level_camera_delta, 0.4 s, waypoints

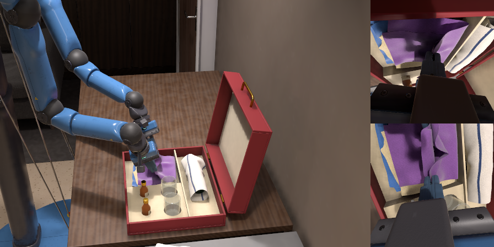R -106 1076 1404, 29 90 34, 92 -35 14, 2. L -104 1088 1513, 38 82 -42, 92 -35 14, 3. Base. Camera 1172, 1 53 85, 100 -1 0

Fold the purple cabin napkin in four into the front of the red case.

R492506498500500500498 L494506500500500500497 B500500500
